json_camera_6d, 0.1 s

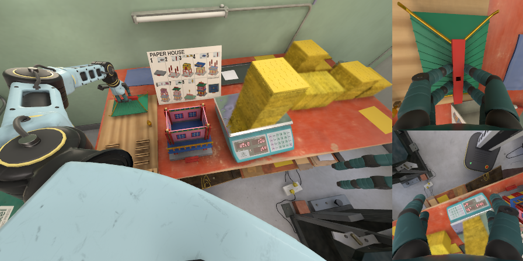R 361 102 256, 0 50 87, -98 -19 11, 112, tips 19 -66 131, 19 66 131, -19 66 131, -19 -66 131. L -418 -194 787, -3 34 94, -16 -93 34, 12, tips 18 14 130, 19 -14 130, -19 -14 130, -19 14 130. Base. Head 25 60. Camera 1468, 0 -50 -87
{"right": {"position": [0.361, 0.102, 0.256], "rotation": [-0.221, 0.845, -0.488, -0.975, -0.192, 0.111], "gripper": 0.112, "thumb": [0.019, -0.066, 0.131], "index": [0.019, 0.066, 0.131], "middle": [-0.019, 0.066, 0.131], "ring": [-0.019, -0.066, 0.131]}, "left": {"position": [-0.418, -0.194, 0.787], "rotation": [-0.987, 0.139, -0.078, -0.157, -0.929, 0.336], "gripper": 0.012, "thumb": [0.018, 0.014, 0.130], "index": [0.019, -0.014, 0.130], "middle": [-0.019, -0.014, 0.130], "ring": [-0.019, 0.014, 0.130]}, "base": [0.000, 0.000, 0.000], "head": [0.439, 1.047]}

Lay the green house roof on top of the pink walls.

{"right": {"position": [0.361, 0.102, 0.256], "rotation": [-0.221, 0.844, -0.488, -0.975, -0.192, 0.110], "gripper": 0.112, "thumb": [0.019, -0.066, 0.131], "index": [0.019, 0.066, 0.131], "middle": [-0.019, 0.066, 0.131], "ring": [-0.019, -0.066, 0.131]}, "left": {"position": [-0.418, -0.195, 0.786], "rotation": [-0.987, 0.139, -0.079, -0.157, -0.930, 0.333], "gripper": 0.000, "thumb": [0.019, -0.004, 0.121], "index": [0.019, 0.013, 0.115], "middle": [-0.019, 0.012, 0.116], "ring": [-0.019, -0.012, 0.115]}, "base": [0.000, 0.000, -0.001], "head": [0.439, 1.047]}
